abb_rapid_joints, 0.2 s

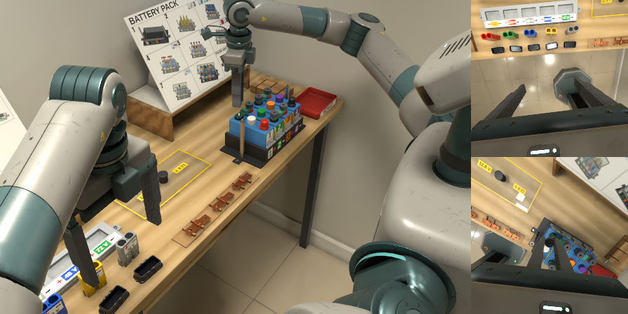R joints 97 50 -82 92 -85 103 -157, 635 -350 170, 0 0 -100, 33 -94 -1, 24. L joints 124 56 -92 120 -60 102 -113, 451 287 292, 0 0 -100, 0 -100 0, 128. Torso joints 619. Base. Camera 81 565 803, 41 -67 -62, -85 -53 0
T_ROB_R: MoveAbsJ [96.9,50.1,-82.4,91.5,-85.0,102.6,-157.1], vmax, fine, tool0;
T_ROB_R: g_MoveTo 23.6;
T_ROB_L: MoveAbsJ [124.1,55.8,-92.4,119.7,-60.2,102.4,-113.1], vmax, fine, tool0;
T_ROB_L: g_MoveTo 128.0;
Set_torso [619.1];
Set_base [0.0,0.0,0.0];

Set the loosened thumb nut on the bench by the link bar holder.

T_ROB_R: MoveAbsJ [97.6,47.1,-82.5,94.2,-83.8,102.8,-129.3], vmax, fine, tool0;
T_ROB_R: g_MoveTo 0.2;
Set_base [0.0,-0.2,0.0];
